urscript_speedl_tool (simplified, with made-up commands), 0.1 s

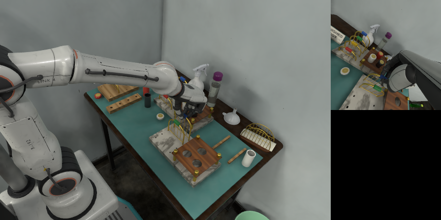R 112 644 660, 3 100 2, 78 -4 62, 8, tips 22 51 176, 34 80 178, 9 80 177, -14 61 79, -31 59 72. Base. Camera 808, 3 69 73, 100 -5 0

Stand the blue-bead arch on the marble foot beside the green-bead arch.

speedl(in_tool([0.000, 0.000, 0.000, 0.00, 0.00, 0.00]), a=5)
rq_move(255)
set_thumb([0.000, -0.010, 0.010])
set_index([0.000, 0.011, 0.000])
set_middle([0.000, 0.000, 0.000])
set_ring([0.000, 0.000, 0.000])
set_little([0.000, 0.000, 0.000])
set_base([0.000, 0.000, 0.00])
